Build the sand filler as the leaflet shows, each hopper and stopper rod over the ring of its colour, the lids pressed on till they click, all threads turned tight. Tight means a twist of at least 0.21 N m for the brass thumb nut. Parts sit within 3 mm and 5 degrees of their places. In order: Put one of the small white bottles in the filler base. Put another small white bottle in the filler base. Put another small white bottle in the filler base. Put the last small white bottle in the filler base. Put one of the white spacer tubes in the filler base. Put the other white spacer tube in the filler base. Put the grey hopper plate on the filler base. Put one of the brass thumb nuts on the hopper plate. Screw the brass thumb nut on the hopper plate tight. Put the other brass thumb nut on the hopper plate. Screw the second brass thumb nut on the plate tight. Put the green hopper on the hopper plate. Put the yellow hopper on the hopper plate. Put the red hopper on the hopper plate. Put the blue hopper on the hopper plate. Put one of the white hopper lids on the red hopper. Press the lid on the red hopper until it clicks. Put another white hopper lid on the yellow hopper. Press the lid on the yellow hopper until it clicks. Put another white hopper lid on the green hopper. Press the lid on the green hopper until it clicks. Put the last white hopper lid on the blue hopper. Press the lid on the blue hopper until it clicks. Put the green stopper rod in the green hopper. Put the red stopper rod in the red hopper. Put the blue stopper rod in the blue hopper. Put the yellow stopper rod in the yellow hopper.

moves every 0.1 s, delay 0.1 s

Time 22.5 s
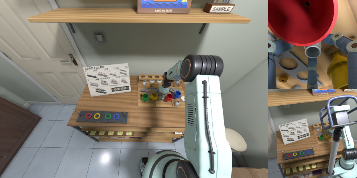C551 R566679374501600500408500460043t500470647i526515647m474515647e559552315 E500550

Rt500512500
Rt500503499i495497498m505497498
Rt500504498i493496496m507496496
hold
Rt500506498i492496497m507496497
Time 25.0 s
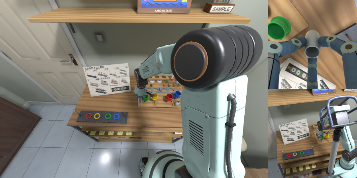C551 R508647344501600500408501460024t500480646i517510646m483510646e534524286 E500550

R442508480
R440509482
R440509484
R440511486
R440513488
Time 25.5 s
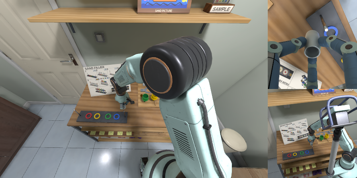C551 R476651334501600500408501460024t500480646i517510646m483510646e518528285 E500550

R439514490
R440515492
R440516493
R440516494
R440516494
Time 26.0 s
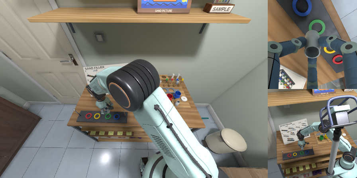C551 R443660329501600500408501460024t500480646i517510646m483510646e498542286 E500550

R439516494
R441516495
R443516495m507497498
R450514495
R461511496
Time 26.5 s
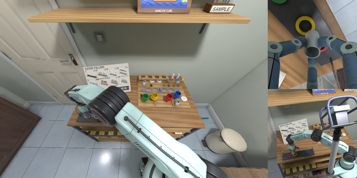C551 R411668325501600500408501460024t500480646i517510646m483510646e480566285 E500550

R474507498
R488503500
hold
hold
hold
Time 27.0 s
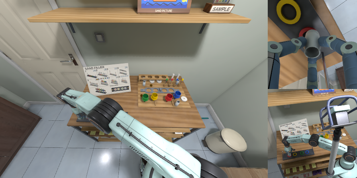C551 R401671324501600500408500460024t500480646i517510646m483510647e473581283 E500550

R498502504501500501500
R497503507502500501500
R498504508502500501500
R498504508502500501500
hold
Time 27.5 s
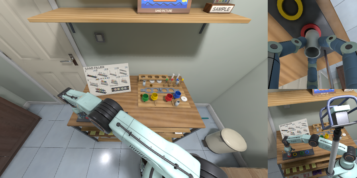C551 R400672327499600502408500460024t500480646i517510646m483510647e473583284 E500550

hold
hold
hold
R499505501499500499500
R499510502
R500513502499500499500
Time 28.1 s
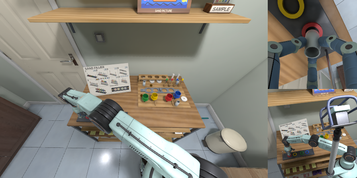C551 R400673328499600502408500460024t500480646i517510646m483510647e472585284 E500550

R500510501
hold
R500501500
hold
hold
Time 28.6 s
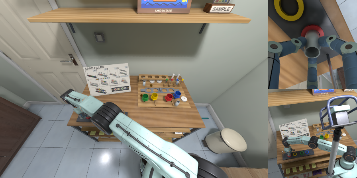C551 R400677328500600501408501460024t500480646i517510646m483510647e472590285 E500550

Rt500504498i495497498m505497497
Rt500501499i498499499m502499499
Rt500499500i501501500m499501500
Rt500497500i503502500m497502500
Rt500495500i504503500m496503500
Rt500492500i507504500m493504500
Rt500494500i505503500m495503500
hold
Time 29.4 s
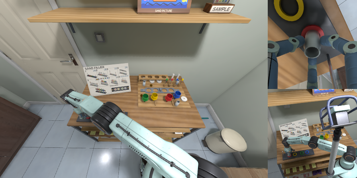C551 R400677328500600501408501460034t500475646i522512646m478512647e472590285 E500550

hold
Rt500500501
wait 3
R500490500
R501479500
R504471501
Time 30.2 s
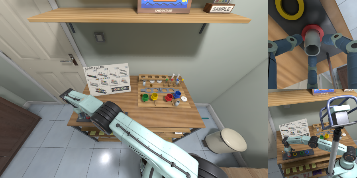C551 R400674328500600502408501460041t500472647i525514646m475514647e472589284 E500550

R509471504t500498500i502501500m498501500
R522478510500499500500
R535488515501498500500m499501500
R548494520502497499500
R556496524502497499500
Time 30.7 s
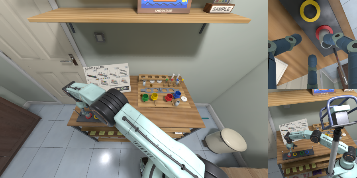C551 R412664333500600503409501458045t500470647i526515647m474515647e478571286 E500550

R559497526502498500500
R561497526502498499500
R559496526502497499500
R558497528503497499500
R558497530503497499500
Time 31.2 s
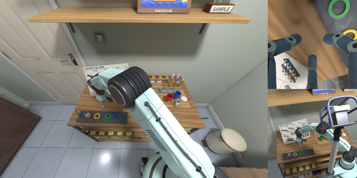C551 R444662348500600507412503453045t500470647i527515647m474515647e495552293 E500550

R557497532502497499500
R554497534502498499500
R553498537503498500500
R552499540503497500500
R550498541502497499500
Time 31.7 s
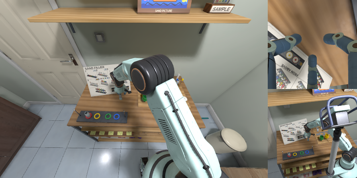C551 R474660367499599512414505449045t500470647i527515647m474515647e512545300 E500550

R548499542502497499500
R546499544503498500500
R545500546503498500500
R544499548503497500500
R544500549503497500500
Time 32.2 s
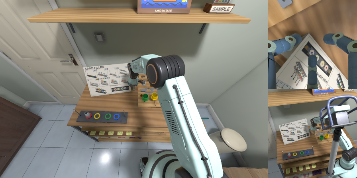C551 R500660391499599515417507445045t500470647i527515647m474515647e525551310 E500550

R543500549503498500500
R542500548503498500500
R539501544503497500500
R531507535
R522514526502499500500
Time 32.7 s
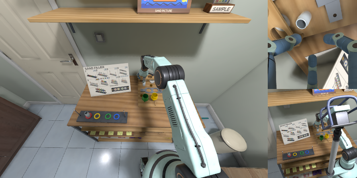C551 R523660416497598519420509441045t500470647i527515647m474515647e537568321 E500550

R512520515
R504520506
R500513502
hold
hold
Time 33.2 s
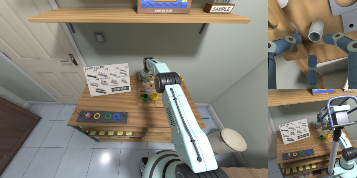C551 R527668422497598520420510441045t500470647i527515647m474515647e540582326 E500550

hold
R501507499
R502515499
R502520499
R501521500
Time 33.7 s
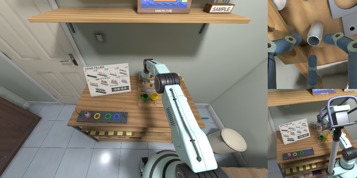C551 R528673421497598521420510441045t500470647i527515647m474515647e540583326 E500550

R500517500
R500515500
R500508500
hold
hold
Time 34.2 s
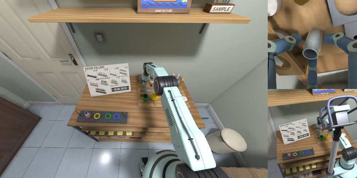C551 R528680421497598521420510441045t500470647i527515647m474515647e540588327 E500550

Rt500507500i495497500m505497500
Rt500513500i490494500m510494500
Ri490494500m510494500
Rt500506500i495497500m505497500
Ri496498500m501499500
Rt500505498i496498498m505497498
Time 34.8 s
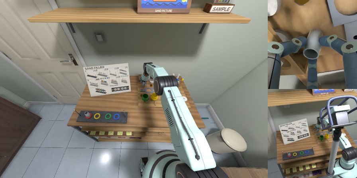C551 R528680421497598521420510441026t500480648i519511647m481511647e540588327 E500550

Rt500507497i493496497m508495496
Rt500505498i496498498m506496497
hold
hold
R499489500i496497498
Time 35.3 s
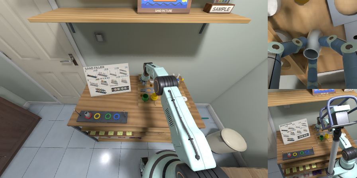C551 R528680421497598521420510441024t500481647i518510647m482511647e540588327 E500550

R498480498
R492479489
R485486479
R476491467
R468495456
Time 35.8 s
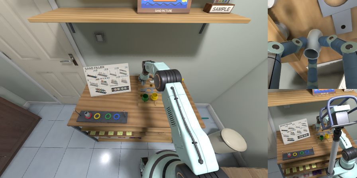C551 R523672415497598521420511441024t500481647i518510647m482511647e538576324 E500550

R463497449
R461498446t500505497i494497497m506495497
R460498445t500506497m507495497
R460498446i493497497
R459498448
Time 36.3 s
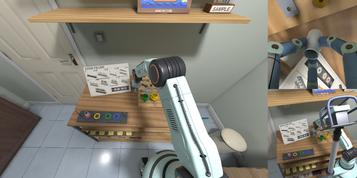C551 R502670387497598521420511441024t500481646i518510646m482511647e528553313 E500550

R457498450i494497497
R454499452
R452499454t500505498i495497498m506495497
R450499457i496498498m505496497
R448499459t500504499
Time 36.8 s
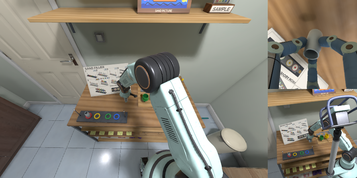C551 R478669361497598521420511441024t500481646i517510646m482511647e515544300 E500550

R445499462
R445500466500500500500i496497498
R441500467t500505498m506496498
R442501469
R442500470
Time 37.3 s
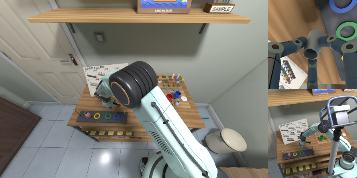C551 R447669341498598521420511441024t500481647i518510646m482511646e498545289 E500550

R442500471i495497498m506495497
R449501474i496498498m505496497
R459502479i496498499m505496498
R475507488
R488512494
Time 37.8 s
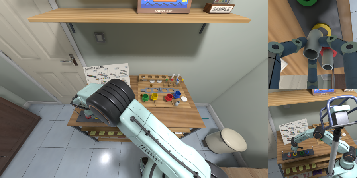C551 R421670328498598521420511441025t500481647i518510646m482511647e484554281 E500550

R497510499
R499503500
hold
hold
R500505501498500500500
R500510502497500500500
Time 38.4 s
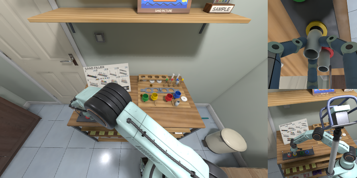C551 R419673327497598521420511441025t500481647i518511647m482511647e481558281 E500550

R500512502
R500510500
R500506499
R500502500
hold
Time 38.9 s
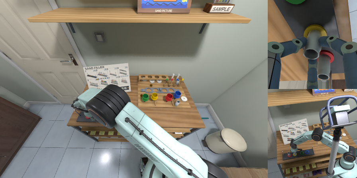C551 R419678327498598518420509440024t500481647i518511647m482511647e480561282 E500550

hold
Rt500503499i497498499m504497498
Rt500501500i499499500m501499500
Rt500499500i501501500m499501500
Rt500497500i503502500m497502500
Rt500495500i505503500m496502500
Rt500490500i507504500m493504500
Rt500493500i505502500m495502500
Rm497501500
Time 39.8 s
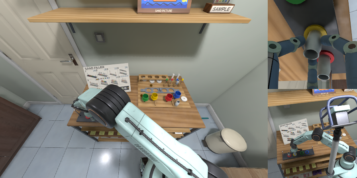C551 R419678327497598518420509440035t500475647i522513647m477513647e480561282 E500550

hold
hold
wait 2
R500490500
R501480500
R505476501
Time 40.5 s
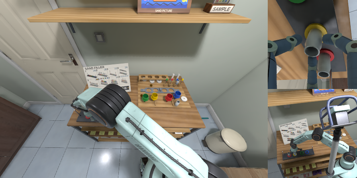C551 R419675327497598519420509440042t500471647i525514647m475514647e481560282 E500550

R512478504499501500500t500499500i501501500m499501500
R525484510499502500500
R539489515499503499500
R552491519499505499500
R559490522499505500500
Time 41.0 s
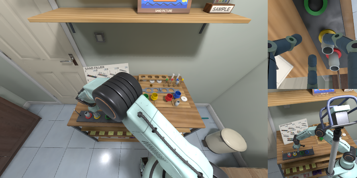C551 R432666332498598517418508443044t500470647i526515647m474515647e488550283 E500550

R560490522499505500500
R560490522499505499500
R561490522499506499500
R562490522499506499500
R562491521499505499500
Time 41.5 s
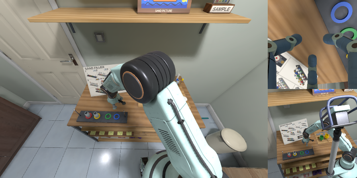C551 R469660345500599516412507453044t500470647i526515647m474515647e510536289 E500550

R562491519500505499500
R563492517500506499500
R563493515499506500500
R563494513499505500500
R564495511499505499500
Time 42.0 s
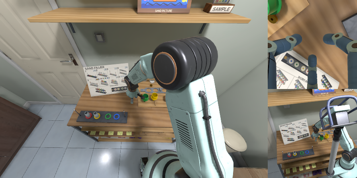C551 R500656354501599514408506461044t500470647i526515647m474515647e525530291 E500550

R564496509499505499500
R564496508499505499500
R565497505499505499500
R565498504500505499500
R566498502500506500500
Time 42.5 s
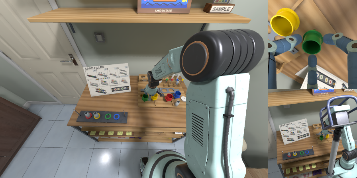C551 R535654358502599513405506469044t500470647i526515647m474515647e542527292 E500550

R566499500499506500500
R566500500499505499500
R565500500499505499500
R566500499499505499500
R565501499499505499500
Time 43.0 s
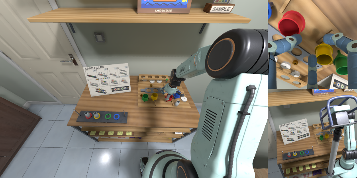C551 R572653358503599511402505479044t500470647i526515647m474515647e558526292 E500550

R560503500499505500500
R555508500500505500500
R540519500500503499500
R526530500
R512532500500501499500
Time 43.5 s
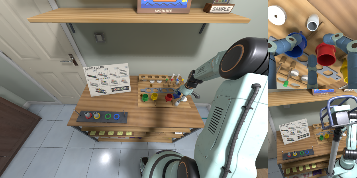C551 R599659357503599510401505486044t500470647i526515647m474515647e573532295 E500550

R503525501
R500513500
R499505500
hold
hold
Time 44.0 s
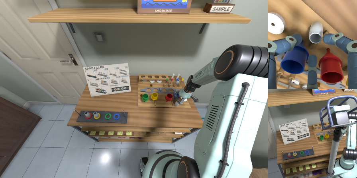C551 R601668357504599510401505487044t500470647i526515647m474515647e576538300 E500550

R499506498
R498513497
R498518497
R499519499
R499519500
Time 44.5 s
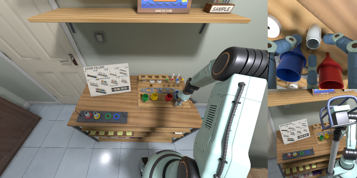C551 R601674356504599510401505487044t500470647i526515647m474515647e577541302 E500550

R500515501
R500508500
hold
hold
Rt500507500i494497500m506496500
Rt500513500i489494500m511493500
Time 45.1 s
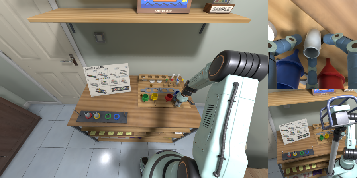C551 R600679356504599510401505487044t500470647i526515647m474515647e578545305 E500550

Rt500507499i494496499m506496499
Rt500505498i493496497m507496497
Rt500506497i492495496m509495496
Rm508496497
Ri493496498
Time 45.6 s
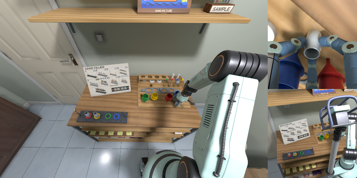C551 R600679356504599510401506487025t500480646i518510646m482510646e578545305 E500550

hold
hold
R500489500
R500477500
R500462499
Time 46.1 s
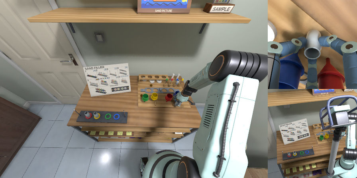C551 R600678356504599510401506487024t500481646i518510646m482510646e577543304 E500550

R499451499
R496446500
R491450500
R479462500
R466477501
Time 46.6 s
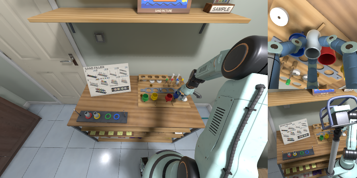C551 R598653357504599510401506487024t500481646i518510646m482510646e572529292 E500550

R451489501
R440497501i492497497
R437500501
R437500501
R436500501
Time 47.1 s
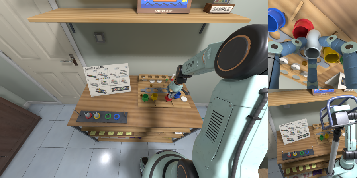C551 R572646357505599510401506487024t500481646i518510646m482510646e559524288 E500550

R437501500
R436503498
R437504497
R438506495
R437507492
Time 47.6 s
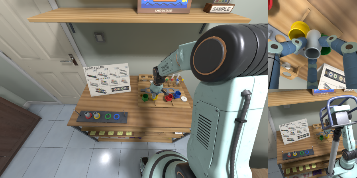C551 R537647356505599510401506487024t500481646i518510646m482510646e544524288 E500550

R437509489
R438511487
R439513485
R441514483
R442515481
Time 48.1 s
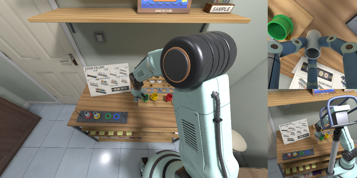C551 R503653350505599510401506487024t500481646i518510646m482510646e528528289 E500550

R442516479
R443519477
R445519477
R444519476
R446519476
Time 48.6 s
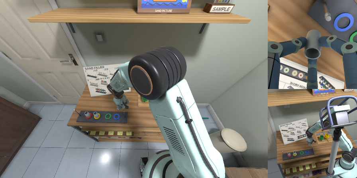C551 R471662339505599510401506487024t500481646i518510646m482510646e509536289 E500550

R448518477
R452516480
R464512485
R477508490
R488504495
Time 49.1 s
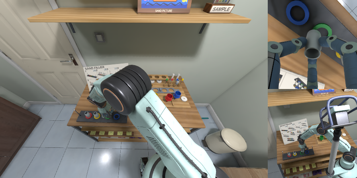C551 R446671327505599510401506487024t500481646i518510646m482510646e493546285 E500550

hold
hold
R501500500
hold
Rt500504499i492495496m507495497
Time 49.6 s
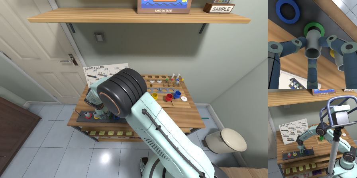C551 R443672326504599510401505487024t500481646i518510646m482510646e491548285 E500550

R500501501499500501500
R500503502497500501500
R501504503497500501500
hold
hold
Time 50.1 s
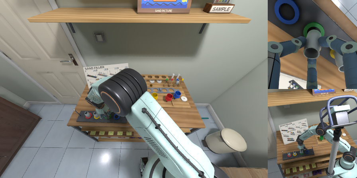C551 R443673327503600507401504487024t500480647i517510646m482509646e492549286 E500550

hold
hold
R499499499500500498500
R499499499501500496500
Rt500506498i493497497m507497498
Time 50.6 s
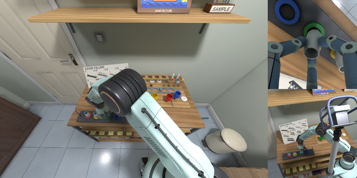C551 R443673327505600507401506487024t500480647i517510646m482509646e491550286 E500550

R499500500501500499500
hold
hold
R501505500501500500500
R501510500
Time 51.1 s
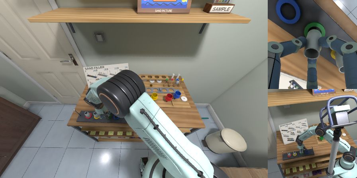C551 R442673327506599508401507487024t500481647i517510646m482510647e490550286 E500550

R500512499501500501500
R500511500
hold
hold
hold
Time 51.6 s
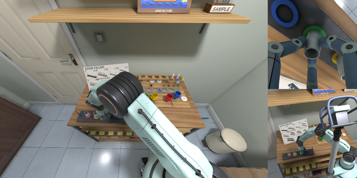C551 R443678327505599510401507487024t500481647i517510646m482510647e489552286 E500550

Rt500504498i495496498m506497497
Rt500501499i498499499m502499499
Rt500499500i501501500m499501500
Rt500497500i502502500m497502500
Rt500495500i504503500m495503500
Rt500491500i507504500m493504500
